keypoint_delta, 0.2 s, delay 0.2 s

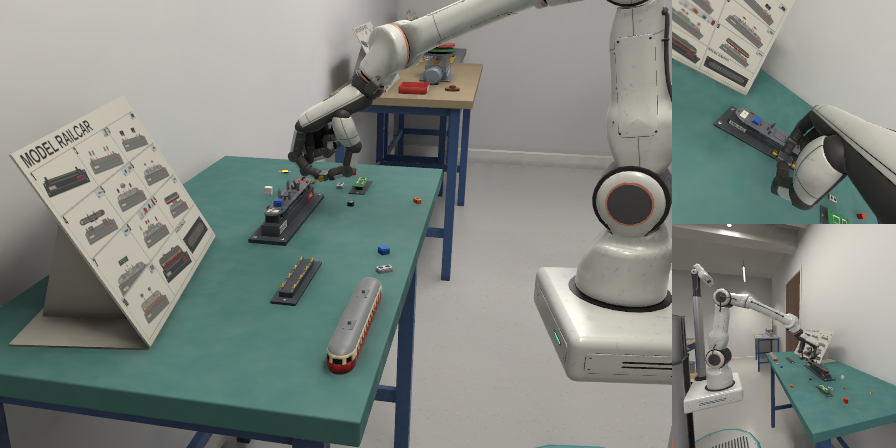R -21 403 1380, 2 100 0, -96 1 28, 2, tips 25 49 154, 26 81 156, 9 63 89, -14 60 80, -31 59 73. Base. Camera 485, 0 34 94, 100 0 0

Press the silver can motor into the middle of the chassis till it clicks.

R433505510493500502501499499t501505498i501495497m500500500r500501499l501500500 B500500500
